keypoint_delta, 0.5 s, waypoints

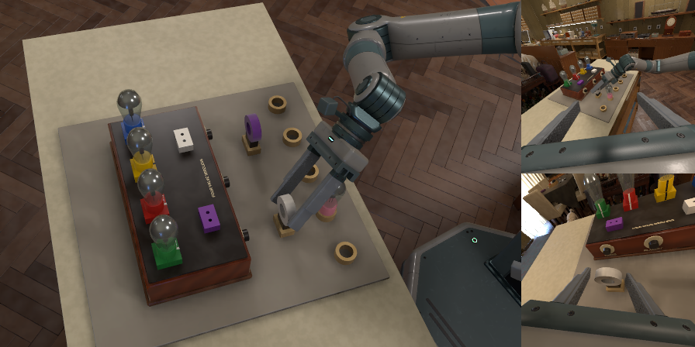R 116 877 531, -56 64 -52, -29 44 85, 78. L 436 646 364, -68 42 60, 66 0 75, 128. Camera 949, 6 82 57, 100 -8 0

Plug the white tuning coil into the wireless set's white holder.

R500500500491514528510485472 L500500499501500500501500500
